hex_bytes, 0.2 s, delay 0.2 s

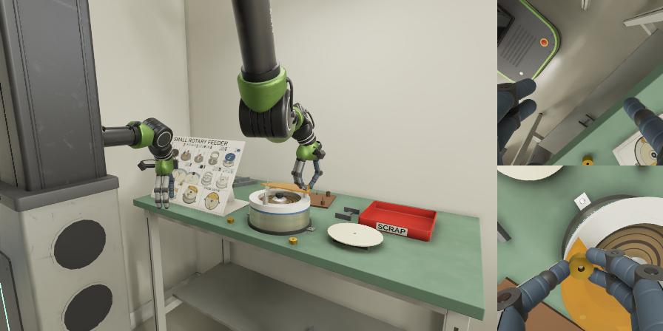R 195 271 976, -5 100 -4, -91 -7 -41, 14, tips 0 -17 145, 12 14 146, -12 14 146. L -273 306 943, 0 100 0, 0 0 100, 88, tips 0 53 146, 12 -52 147, -12 -52 147. Base. Camera 409, 0 20 98, 100 1 0

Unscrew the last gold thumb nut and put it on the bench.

800800800800800800FFF8008008008008008008008008008008008008008008004C4800800800800800800800800800800800800
